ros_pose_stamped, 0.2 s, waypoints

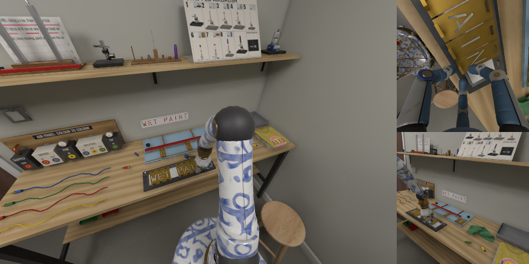R 491 -76 895, 22 -3 -98, 56 -81 15, 26, tips 0 -21 147, 18 11 147, -18 11 147. Base. Camera 21 121 1577, 73 -27 -62, -35 -94 0
pose: {position: {x: 0.4911, y: -0.0761, z: 0.8952}, orientation: {x: 0.947, y: 0.303, z: 0.099, w: 0.046}}
gripper: {position: 0.0260}
thumb: {thumb_x: 0.0000, thumb_y: -0.0213, thumb_z: 0.1466}
index: {index_x: 0.0180, index_y: 0.0105, index_z: 0.1467}
middle: {middle_x: -0.0181, middle_y: 0.0105, middle_z: 0.1465}
base: {forward: 0.0000, left: 0.0000, turn_left: 0.000}

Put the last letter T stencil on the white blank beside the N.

pose: {position: {x: 0.5059, y: -0.0918, z: 0.9219}, orientation: {x: 0.943, y: 0.296, z: 0.137, w: 0.074}}
gripper: {position: 0.0268}
thumb: {thumb_x: 0.0000, thumb_y: -0.0211, thumb_z: 0.1465}
index: {index_x: 0.0181, index_y: 0.0107, index_z: 0.1467}
middle: {middle_x: -0.0183, middle_y: 0.0107, middle_z: 0.1457}
base: {forward: 0.0002, left: 0.0000, turn_left: 0.000}
